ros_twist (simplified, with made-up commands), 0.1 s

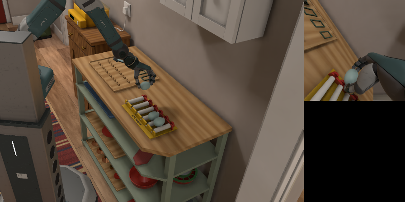R 260 -513 123, -16 -16 -97, 60 -80 4, 51, tips 15 14 124, 21 80 126, 4 80 125. Base. Camera -1063 -580 976, 81 1 -59, 6 -100 6

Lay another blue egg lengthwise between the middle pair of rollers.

twist: {linear: {x: -0.254, y: -0.058, z: -0.026}, angular: {x: -0.15, y: 0.31, z: -0.08}}
gripper: {position: 0.036}
thumb: {thumb_x: 0.000, thumb_y: 0.000, thumb_z: 0.000}
index: {index_x: 0.000, index_y: 0.000, index_z: 0.000}
middle: {middle_x: 0.000, middle_y: 0.000, middle_z: 0.000}
cmd_vel: {linear: {x: 0.000, y: 0.000}, angular: {z: 0.00}}
